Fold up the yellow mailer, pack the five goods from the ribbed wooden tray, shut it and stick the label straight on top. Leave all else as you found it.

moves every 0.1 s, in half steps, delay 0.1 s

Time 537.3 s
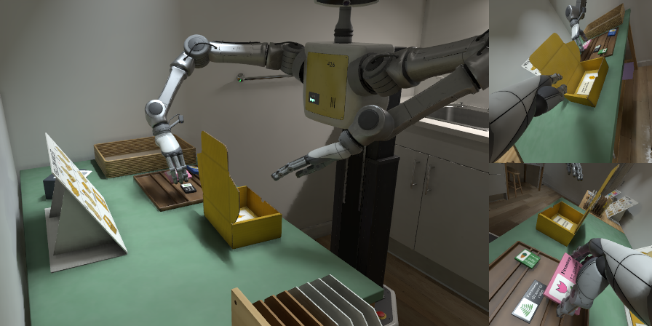C519 R441626585511599507542502409100t509495634i525612635m507611635r488611631e450528665 L545606497490599501596510473040t530396601i529345605m505334610r481344605e647512480

R601492526495498504500t499521502
R602492523497498503500t499521502
R601492522497498503500t499521502m501496501
R597492506497500503500t498521502
R591494479497500503500t498521502
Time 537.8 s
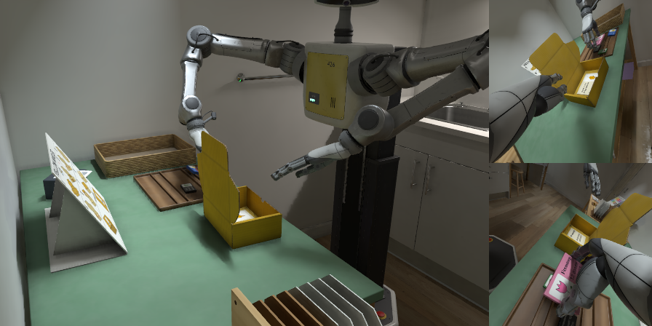C519 R468625590506600504542501409100t509495634i525611635m507611635r488611631e452519675 L545606497490599501596510473040t530396601i529345605m505334610r481344605e647512480

R579496449497498503500t498521502m500496500
R561500426499498503500t498521502
R548500411499498503500t498521502
R543498409496500501500t498521502
R542498412496500501500t498521502r500494501
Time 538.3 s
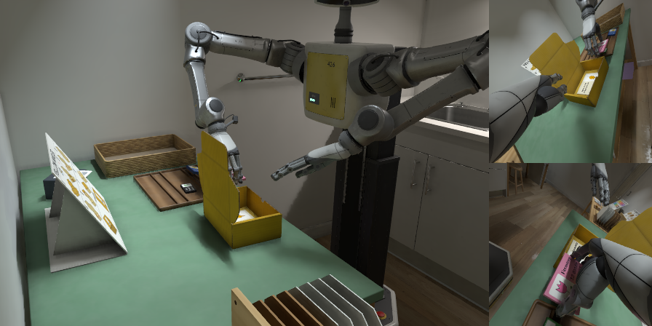C519 R486624572502600503543501410100t509495634i525611635m507611635r488610631e452516656 L545606496490599501596510473040t530396601i529345605m505334610r481344605e647512479

R542498412497500503500t498521502
R541498410497500503500t498521502i500489503
R541500408t498521502
R533500411496500501500t498521502
R521500418t498521502
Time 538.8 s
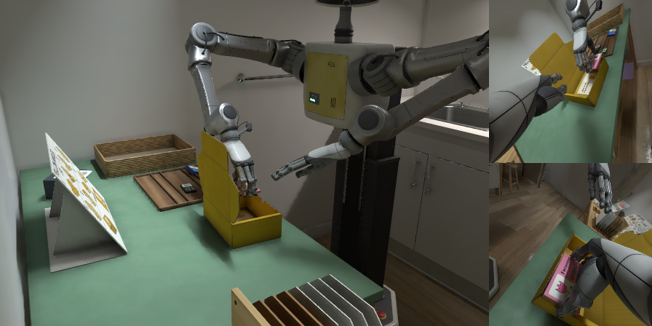C519 R497625547501600502543501410100t509495634i525612635m507611635r488610631e458516630 L545606496490599501596510473040t530396601i529345605m505334610r481344605e647512480

R510500425496500501500t498521502
R503500428t498521502
R501500444t498521502
R500498472t498521502
Rt498521502
